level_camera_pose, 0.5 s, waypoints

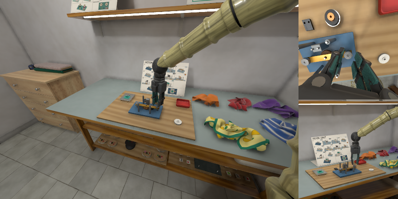R 56 365 545, -1 100 0, 73 0 -68, 32. Base. Head -7 32. Camera 466, 0 54 84, 100 0 0
R514591386499600500573500432032 B500500500 E500500

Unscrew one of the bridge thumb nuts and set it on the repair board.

R514597386499600500573500432013 B501500500
